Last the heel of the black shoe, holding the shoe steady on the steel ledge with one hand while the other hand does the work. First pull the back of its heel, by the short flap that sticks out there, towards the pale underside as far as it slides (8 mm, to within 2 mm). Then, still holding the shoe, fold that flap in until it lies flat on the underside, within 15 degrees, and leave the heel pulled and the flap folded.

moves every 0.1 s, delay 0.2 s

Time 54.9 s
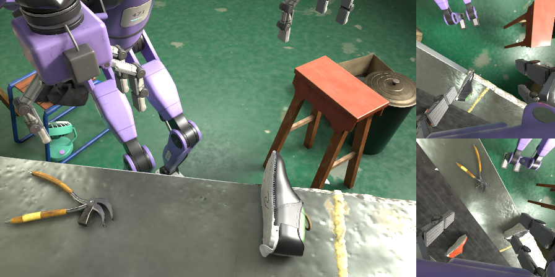C549 R461596346500600500579500561128e383557368 L555598412500600500579500561128e581552491

hold
R503503499503504498500 L500502497500495501500
R508507498507510496500 L500505491501488503500
R513512496510513494500e503507495 L500509486501484504500
R517515495511514494500 L500511482501483504500
R517516495511515494500 L499512481501483504500
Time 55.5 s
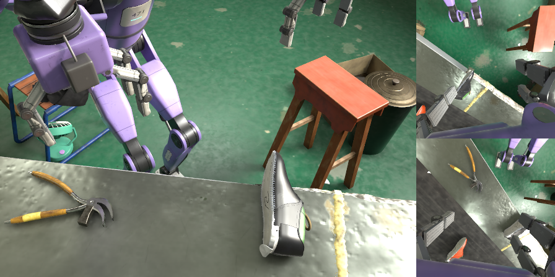C549 R463598346505600507585492553128e383558367 L555600410497600501571502571128e581553490

R517516495510515493500 L499512482501483504500
R517516495510514493500 L499512482501483504500
R517516495511514493500 L500512482501483504500
R517517495511514493500 L500513482500483505500
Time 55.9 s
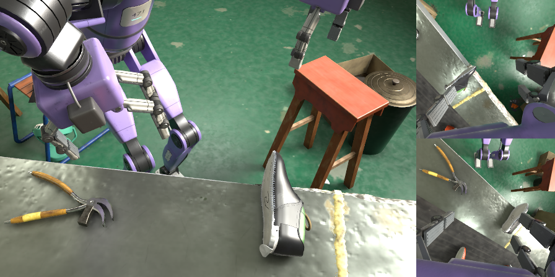C549 R471605343517596521593477530128e385561365 L555605402490600501549504587128e580554483

R516517495510514493500 L500513482500483505500e498501491
R516516495510514493500 L500513483501483504500e498502490
R515516495510515493500 L500512483501483504500e499505489
R516517495510515494500 L500513482500483504500
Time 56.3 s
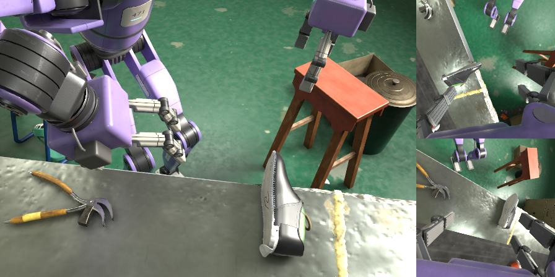C549 R479613341532589531593465504128e386564363 L555611393483599499524505597128e580556478

R516517495511514494500 L500513483500483504500
R516517495511514493500 L500513483501483504500
R515518494510515493500 L500514483501483504500
R514518495510515493500 L500514483501483504500
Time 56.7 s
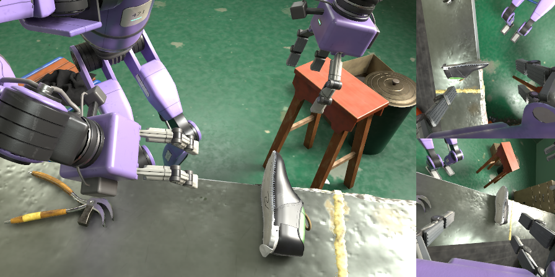C549 R486620339548580537588458477128e386567362 L555616386478597495497504600128e579558473

R515517496510514493500 L500514483500483504500
R515517495510514493500e501505498 L501515483500483504500
R515518495510514494500 L501515484501484504500
R514518495510514494500 L500514484501483504500e498503492
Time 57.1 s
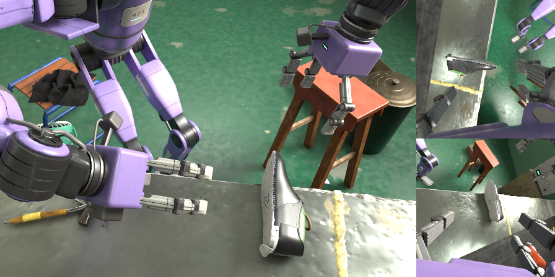C549 R493628337563568536575455452128e385571361 L555623378474596490471501596128e579562468

R514519495511515493500 L500515484500483504500
R514518495511515493500 L500514484500483504500
R514518496510514493460 L500516485501483504500
R515518496510514493460 L500516484501483504500
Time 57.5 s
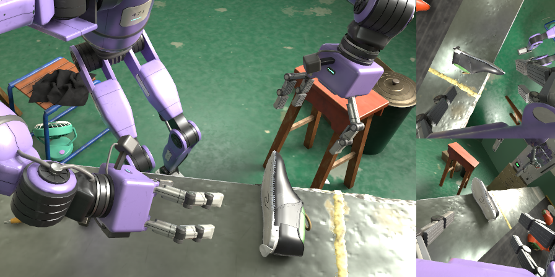C549 R499636334577556531558459429128e386574360 L555630371471594484447497585128e579564465

R514519495510514494460 L500516485501483504500
R513519495510514494500 L500515485500483504500
R514518496510515493460 L500516485500483504500e498503495
R514519496511515493460 L500517486501483504500
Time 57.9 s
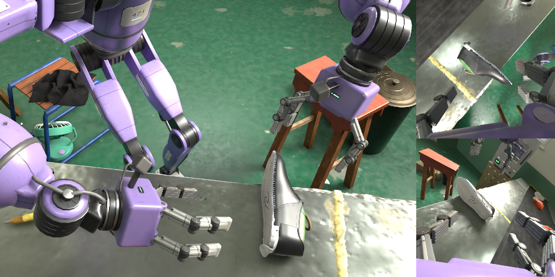C549 R506645332587544521537468413110e387579359 L555637364470593478426492567128e578568461

R513519496511514493460 L499516486501483504500
R513519496510514493475 L499517486501483504500
R513519496510515494500e500529499 L498518487500483504500
R512517497510515494500e498533501 L498516489500483504500
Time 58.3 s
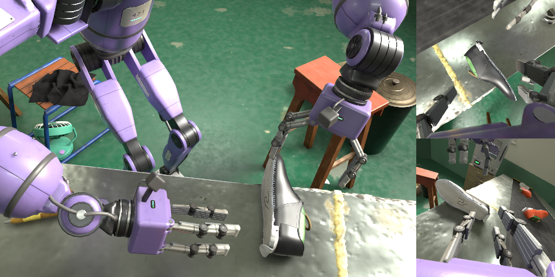C549 R512653330594532507513481403039e388589357 L555644357470591472412485545128e577570458

R511514497510514493500 L498514492501483504500
R508511498509512494500 L496511494501486504500e495494494
R505507498507510495500e490541510 L497508495500490503500e490482492
R502504498504506497500e491532510 L500504498500494501500e490482495
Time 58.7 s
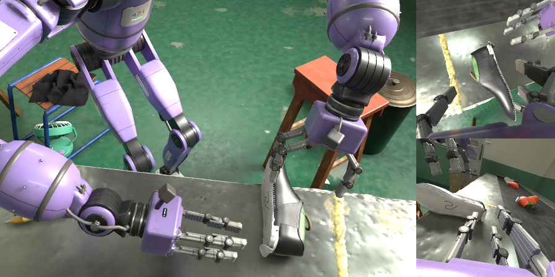C549 R517661328597524490491496400036e387604357 L554651353473590466404479521128e576572455

Re496516505 L501501500500497500500
R501499500500501499500e500504501
Re500500500
hold
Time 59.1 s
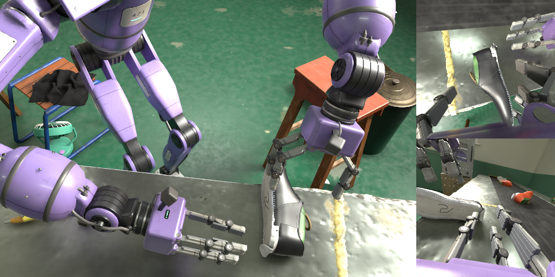C549 R518662328596522485484502401036e384616361 L554653352474589463404477512128e573566453

hold
L500501500
R503501499500499500500 L497509498
R506503498501497500500 L492519494e494505488
R508505498501496500500e513494493 L490527491500499499500
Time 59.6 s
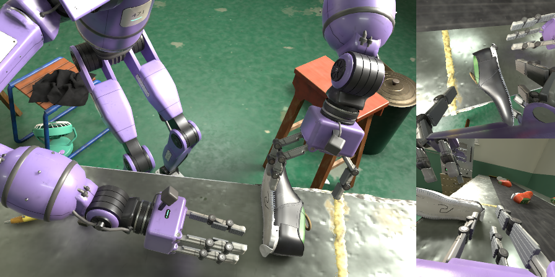C549 R518662328596521484483502401036e384616361 L554653352474589463404477513128e573566453

R509505498501496500500 L491530488500498499500
R508505499501497500500 L492528490
R508502499500497499500 L494522491500499500460e493512487
R506502500500497500500 L495516493500499500460e493508488
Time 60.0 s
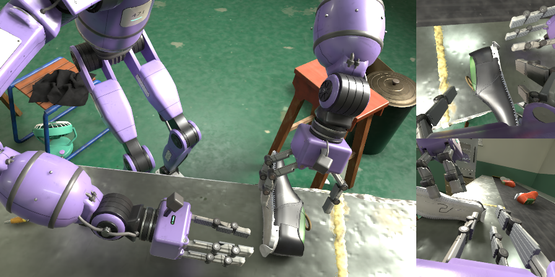C549 R521664327597521489488503401036e389613358 L550664348475590463403477511128e570571446

R503500500 L496512496500500500460e495505493
R502500500500499500500 L498506498e498503497
Le500502499
L500498499500500499460
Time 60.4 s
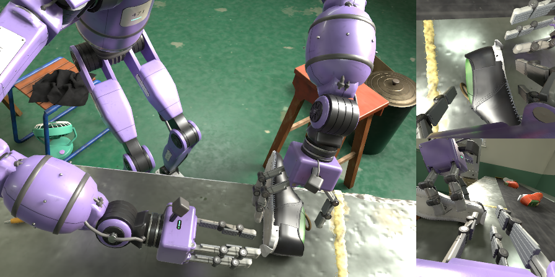C549 R524665327598521493492504400036e393612356 L548672345475590463403477510128e567575441

R499500500 L500500500500500500460
L500501500500500500460
L499501500500500500460
R500500500 L499500500500500500460
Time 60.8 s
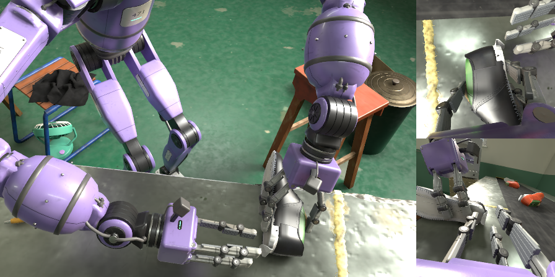C549 R524665327598521494493504400036e394612356 L548672345475590463403478510089e567575441

L499500500500500500460
hold
hold
L499500500500500501460
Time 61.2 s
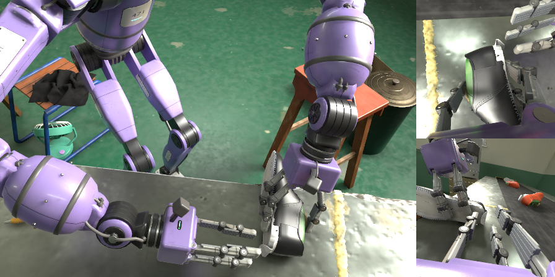C549 R524665327598521494493504400036e394612356 L548672345476590463403478510088e567575441

L500501500500500501460
L500501500500500500460
L499501500500500500460
hold
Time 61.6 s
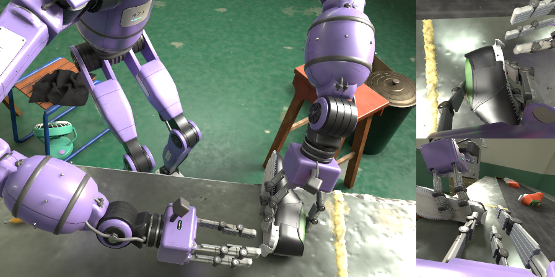C549 R524665327598521494493504400036e394612356 L548672345475590463403477510084e567575441

hold
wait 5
R506501499501500500500
R512503499
R514503499501501500500 L500501500
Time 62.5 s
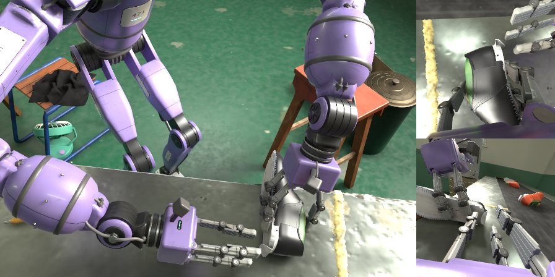C549 R524665327598521494493504400036e394612356 L548672345476590463403478510084e567575441

R512502499501501500483
R508501499500500500500
R505501500
R502501500
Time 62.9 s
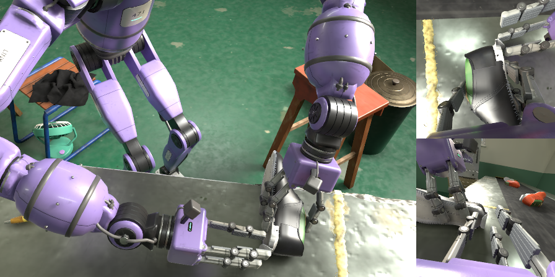C549 R529666327598521493492505400036e398614355 L548672345475590463403478510084e567575441

hold
R500500499500500500494
hold
R501500499500499500500
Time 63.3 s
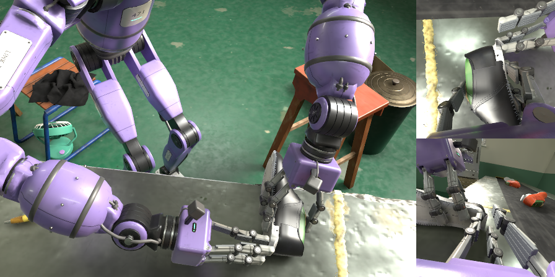C549 R530666327598521494492505400018e399615355 L548672345475590463403477510084e567575441

R502501499501493499500
R502501497503487499500
R502501496504484499500
R503501498504482499500
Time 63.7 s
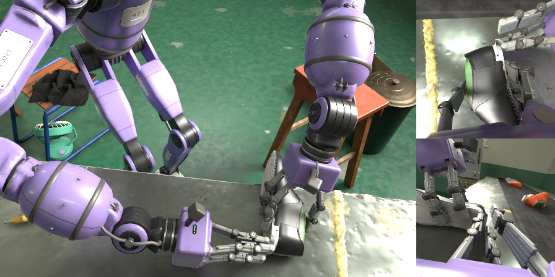C549 R531667327598520498497506400012e402613354 L548672345475590463403478510084e567575441

R504501499503482500500e536498495
R505501498503483500500e540503497
R505501499504483499500
R505502500503485499500
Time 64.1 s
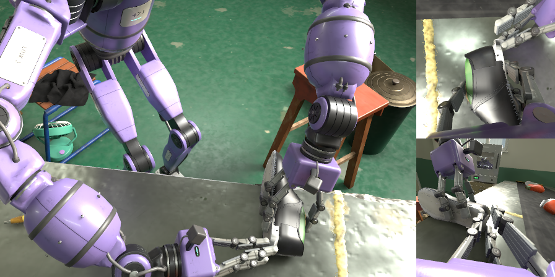C549 R532667325595518525523511403012e416609351 L548672345475590463403477510084e567575441

R505502502502491500500
R504501502501497500487
L499501499
hold
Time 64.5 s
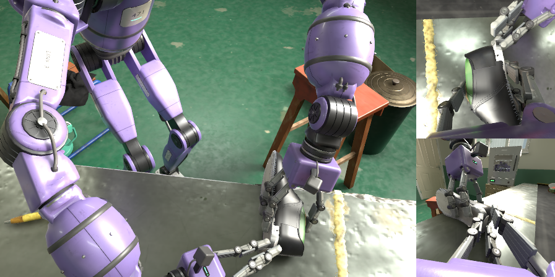C549 R533667325588516545543515411013e431614352 L548672345475590463403477510084e567575441

hold
hold
hold
R502500503 L499501498
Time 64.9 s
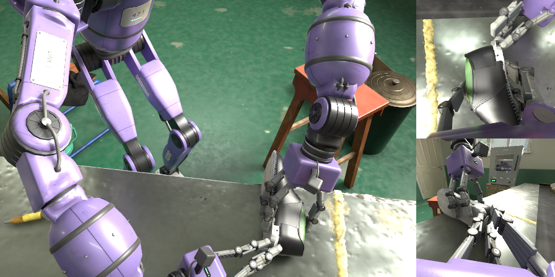C549 R533667325587516546544515411011e432614352 L548672345475590463403477510084e567575441

R500499506 L499501496500499499500
R498499508 L500501493500498499500
R497498511 L501501491500496499500e491497490
R497497512 L503502490501494499500e487492489
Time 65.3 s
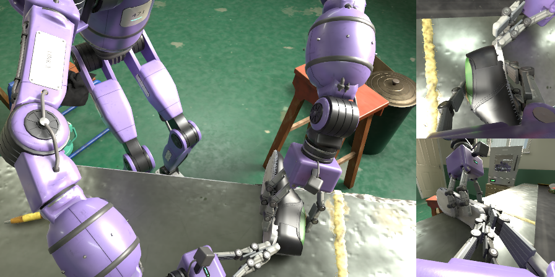C549 R533667325588517545543514411003e431614352 L548672345475590464403477511084e568576441

R496497513 L505502490501491499500e487491489
R497497513 L508502490501489498500e488492489
R496497513 L510503490501488498500e487491489
R496497512 L512503490501487498500e487491489
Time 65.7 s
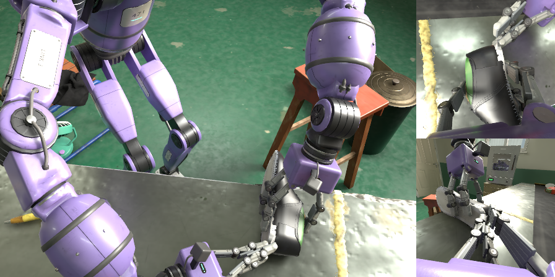C549 R531667325589518542540512409003e427612351 L547672345473590465404476513084e566575440

R495498512 L513503491502486497500e486491487
R495498511 L514503491e485488489
R494497510 L514503492502485497500
R492497510 L515503492502485497500
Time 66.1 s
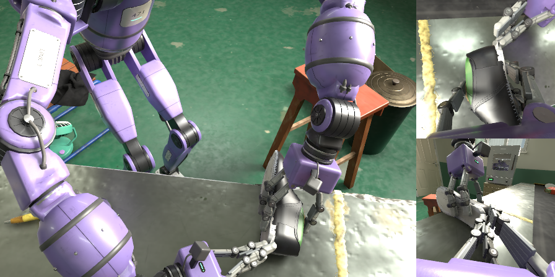C549 R531667325589518542540512409003e427612351 L547672345473589464404476512084e565573439

R491497510 L515503492502485497500
R491497510 L516503492502485496500
R491497510 L516503492502485496500
R491496510 L517503492
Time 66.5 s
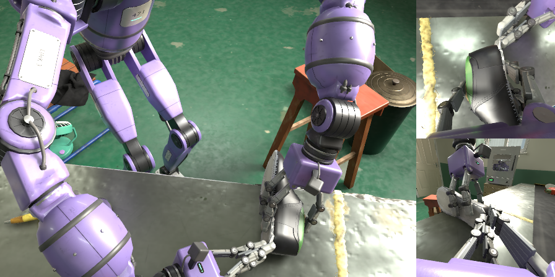C549 R531667325589517542540512409003e426612351 L547672345473589464404475511084e565573439

R491496510 L517503492503484496500
R492497508 L516503492503485496500
R494498506 L514502493502487496500
R496498504 L512502494501489496500
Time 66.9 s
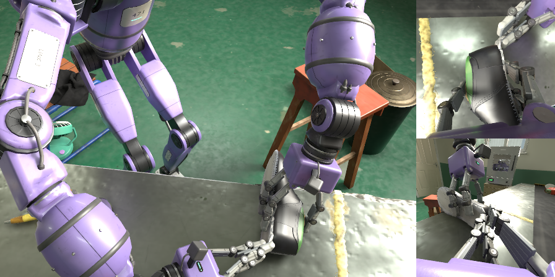C549 R530667325589517542540512409003e425611351 L547672345473589464404475511085e565572439

R498499502 L509501496500493497500
R500499500 L506500497500496497500
R501500499 L503500498500499497500
R502500498502499500510 L501499499500500498500e500499501
